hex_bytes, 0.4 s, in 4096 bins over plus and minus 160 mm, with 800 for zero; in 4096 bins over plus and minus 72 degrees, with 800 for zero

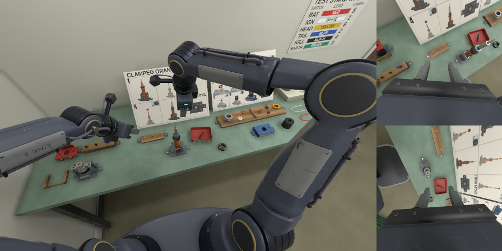R -22 418 435, -6 97 23, -10 -24 97, 46. L -224 484 382, 19 82 54, 94 0 -34, 46. Base. Camera 696, 0 77 64, 100 0 0

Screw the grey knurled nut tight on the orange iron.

55592777A6C884675A93F803805801800800800951800800800
